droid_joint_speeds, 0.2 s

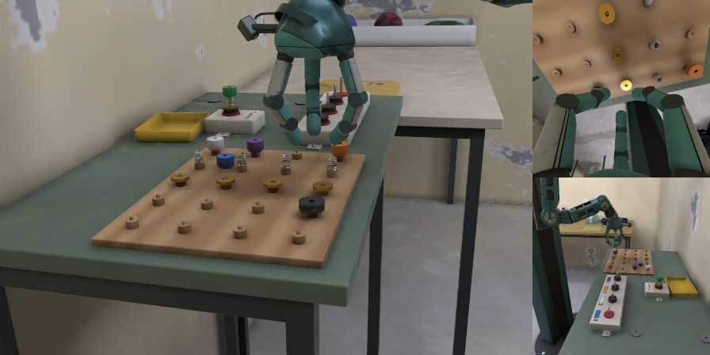R joints -35 -15 125 18 -74 153, 280 180 100, 0 0 -100, -45 -89 0, 38, tips 0 -27 153, 23 13 153, -23 14 153. Torso joints 828. Base. Camera -68 785 292, 54 -77 -34, -83 -56 -4

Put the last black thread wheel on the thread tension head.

[-0.63, 0.12, -0.33, -0.21, 0.30, 0.31, 0.75, 0.000, 0.000, 0.000, 0.000, 0.000, 0.000, 0.000, 0.000, 0.000, 0.000, 0.000, 0.000, 0.00]
